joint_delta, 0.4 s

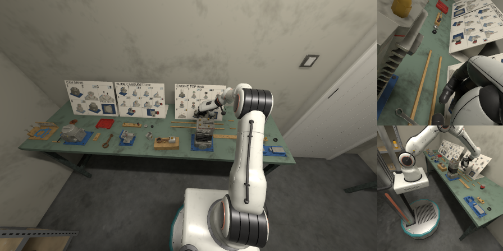R joints 6 48 79 30 66 -132, 720 77 893, 6 3 -100, 20 98 4, 9, tips 24 45 155, 25 89 157, 9 62 106, -14 57 94, -30 55 85. Torso joints 569. Base. Head 3 49. Camera 20 161 1632, 65 3 -76, 5 -100 0

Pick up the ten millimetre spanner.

R514558494575434482499t500500500i500500500m500500500r500500499l501500500 B500500500 E501500
